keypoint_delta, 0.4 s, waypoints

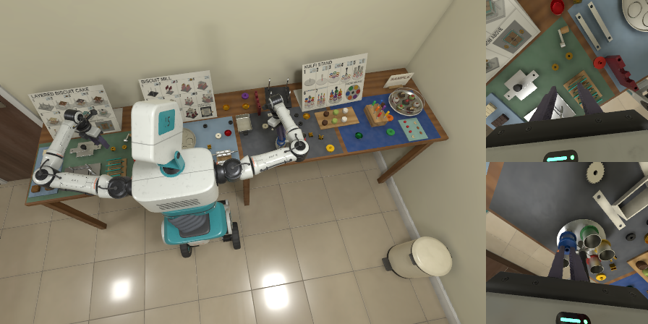R 207 1264 798, 22 95 -22, 72 -1 70, 14. L -804 1216 728, 0 100 0, 94 0 -34, 52. Base. Camera 2175, -1 89 45, 100 2 0

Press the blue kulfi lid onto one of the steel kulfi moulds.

R499489499487501490510500513 L570515493463499481534499519 B500500500
